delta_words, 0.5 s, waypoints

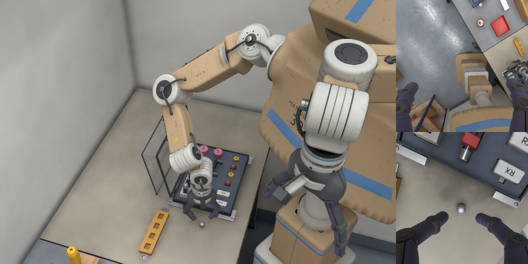R 1 1223 814, 1 100 0, 100 -1 8, 40, tips 0 -28 146, 0 28 146. L 165 610 401, -2 100 -1, -66 0 75, 126, tips 0 75 146, 0 -74 147. Base. Camera 1275, -1 71 70, 100 1 0

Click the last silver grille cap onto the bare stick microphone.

R left 1 down 33 near 1 tipleft 1 open 1t500501500i500500500 L away 1 B500500500
